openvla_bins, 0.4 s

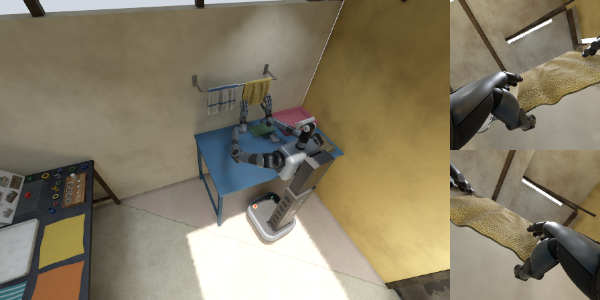R 356 -462 1859, -47 -85 25, 22 -39 -90, 91, tips 17 19 124, 31 124 114, 6 129 119, -20 124 113. L 171 -403 1793, -12 -93 35, -8 36 93, 91, tips 17 -19 123, 31 -124 114, 6 -129 119, -20 -125 114. Base. Camera 1469, 5 -66 -75

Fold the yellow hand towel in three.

130 124 115 128 128 128 242 128 128 128 128 128 128 128 128 128 128 128 128 130 124 115 128 128 128 242 128 128 128 128 128 128 128 128 128 128 128 128 128 128 128
